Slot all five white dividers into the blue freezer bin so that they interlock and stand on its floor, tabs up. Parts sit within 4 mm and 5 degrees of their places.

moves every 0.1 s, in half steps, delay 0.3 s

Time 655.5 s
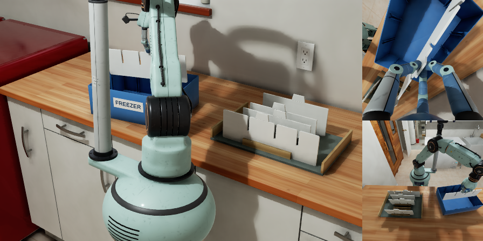C527 R465653712495600498542504591001t500489647i505505645m494505646e481583628

R507536496503500505500
R509542495503498505500
R507544496503498505500
R504546498
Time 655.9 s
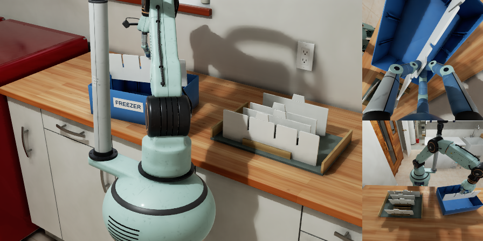C527 R465659712494600498542505591001t500489647i505505645m495504646e481583628

R502544499501500502500
R500544500
R499546503
R500550500
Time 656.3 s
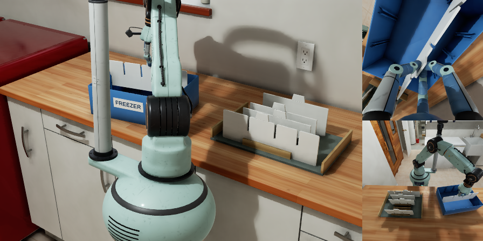C527 R466668711491600499541504591001t500489647i505505645m494504646e483583628

R500540500
R500526500
R500516500
R500510500
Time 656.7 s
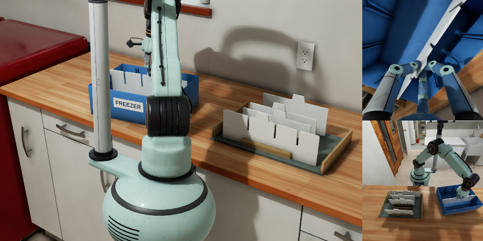C527 R466679712491600499542505591001t500489647i505505645m494504646e483586631

hold
R499502498
hold
hold
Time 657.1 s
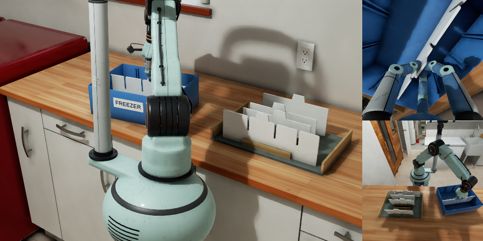C527 R466683712491600499542504591001t500489647i505505645m494504646e482587632

Rt500513493i487491491m514491490
R500500500t500504498i495497497m505497497
R500498500t500499500i501500500m499500500
R500496500t500497500i503501500m497501500
R500486500t500495500i504502500m496502500
R500470500t500483499i515508500m485508500
R500442500t500482500i520510501m480510500
R507422492t500487499i516508501m484508500
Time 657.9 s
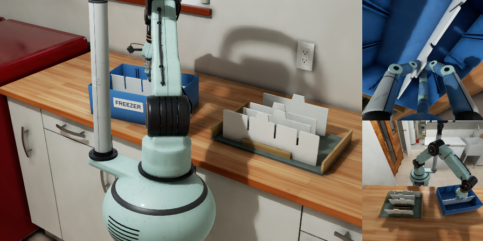C527 R466683712491600499542504591004t500488647i506506646m493506646e482587632

R540430464499502498500t500495500i509504501
R575452432498504496500
R592476413499506494500
R598490406498506492500i501500500
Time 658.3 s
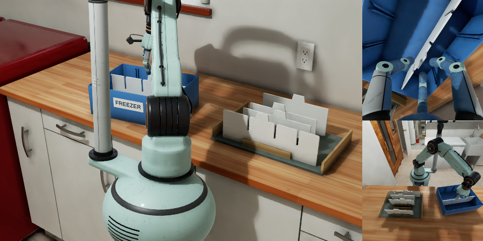C527 R466672711491600500541504591040t500470647i523514646m476514646e483584629

R598498406495506491500
R599502405495506491500
R600502407495506491500
R599500405496508493500
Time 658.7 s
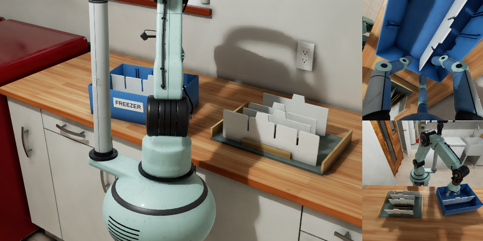C527 R485665694494600500545503589045t500469647i526515647m473516646e490572613

R599500405495508491500
R600500407495506491500
R600502407494506492500
R599502408494506492500
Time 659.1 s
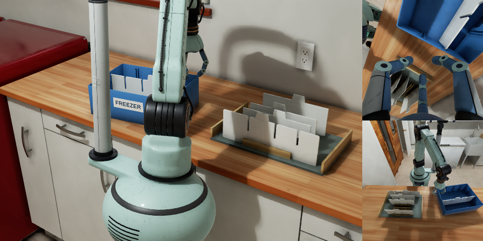C527 R506665674499600498550502587046t500469647i527515647m473516646e494566597

R600500407495508491500
R599500408495508491500
R599502405495506491500
R597504409495506491500
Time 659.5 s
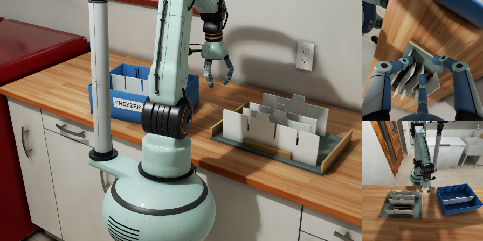C527 R525666656504600496553502585046t500469647i527515647m473516646e496563585

R588508418
R575512432495502496500
R555512451
R537510467
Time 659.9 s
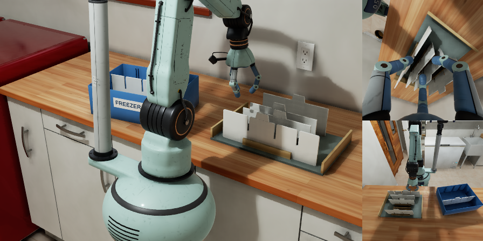C527 R549666634509599493558500581046t500469647i527515647m473516646e495561579

R520506483
R511504490
R504502495
hold
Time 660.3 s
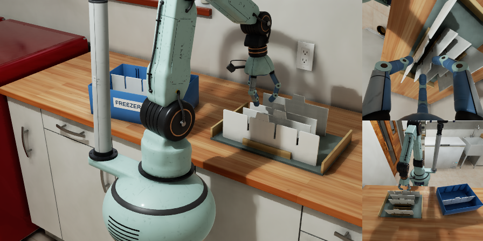C527 R561668623510599492559500581046t500469647i527515647m473516646e498562579

hold
hold
hold
R502510499t500512500i490494500m509494501
R501520497
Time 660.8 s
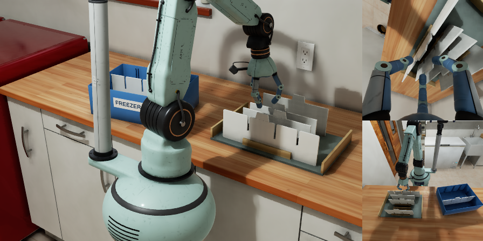C527 R563669621511599491559500581046t500469647i527515647m473516646e498562579

R501534497502502499500t500511500i490494500m510494500
R501542497t500505499i494496498m506497498
R501540497t500502500i498499500m503498500
R499536498m501499500
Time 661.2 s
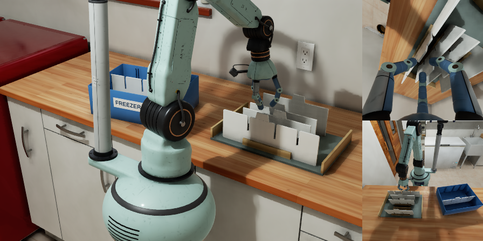C527 R563671621511599491559500581032t500477647i521512647m478512647e499562580

R500528500
R500520500
R499512498
R500504500
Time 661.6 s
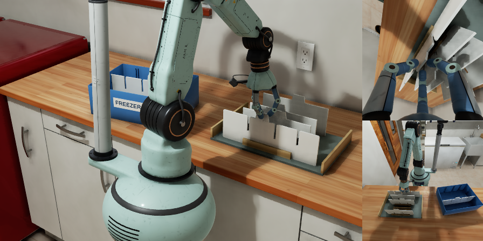C527 R563680621511599492560500580021t500482647i516509647m484509647e503563583

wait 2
Rt500505500i495497500m505498500
hold
Rt500505500m505498500
Rt500506500i495497500m505497500
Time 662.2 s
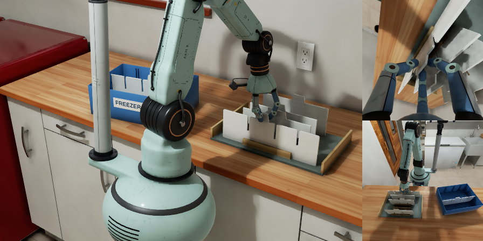C527 R563682621512599492560500580021t500482647i516509647m484509647e504564584

Rt500505500i495497500m505497500
Rt500501500i497498500m505497500
Ri500499499m506496499
Rt500502499i498498499m504496499
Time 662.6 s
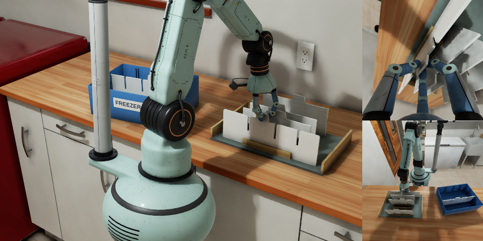C527 R563682621512599492560499580011t500487647i512507647m488507647e504564584

Rt500510496i491494495m507494495
Rt500516492i483490490m515490489
Rt500520489i479487485m520487484
Ri482487487m519487485
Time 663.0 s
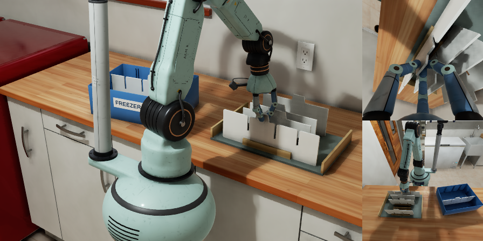C527 R563682621512599492560499580006t500487648i510506647m493505648e504564584

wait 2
R500490500m518487486
R500476500i482488486m518488486
R500462500
R499450498
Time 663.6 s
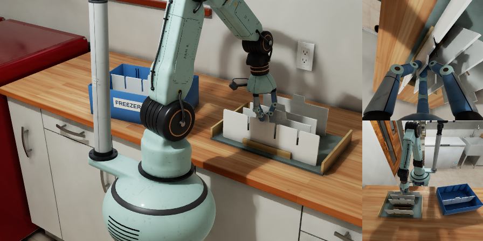C527 R563682621511599492560500580001t500490647i506505646m495505646e504564584

R502430499
R502414499500502500500
R499408498
R499408498
